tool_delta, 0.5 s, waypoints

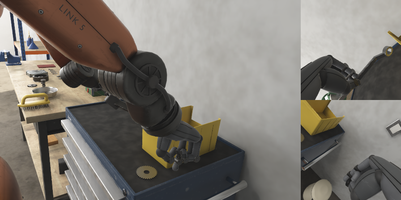R 64 264 375, 1 100 1, 83 -1 56, 0, tips 17 37 67, 15 40 104, 5 37 62, -8 34 56. L -89 271 811, 25 85 47, -48 52 -70, 0, tips 13 -32 104, 18 -44 105, 4 -43 105, -11 -40 102. Camera 455, 2 34 94, 100 -6 0

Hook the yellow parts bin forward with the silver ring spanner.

R485493489501500500500t500500500i500501500m500500500r500500500 L560527490512488471500t499474486i499520489m500505498r501504498
